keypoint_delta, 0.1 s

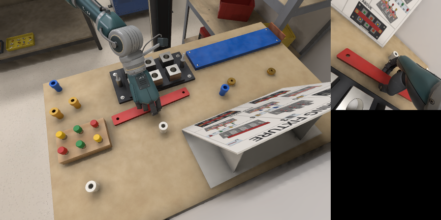R -45 520 290, 1 100 -2, 43 -2 -90, 34, tips 15 21 125, 24 70 125, 6 70 125, -10 40 65, -21 39 59. Base. Camera 1386, 0 89 46, 100 0 0

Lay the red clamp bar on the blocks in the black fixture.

R500502500507499484492500516t501520495i499493498m500493497r500500497l500500497 B500500500
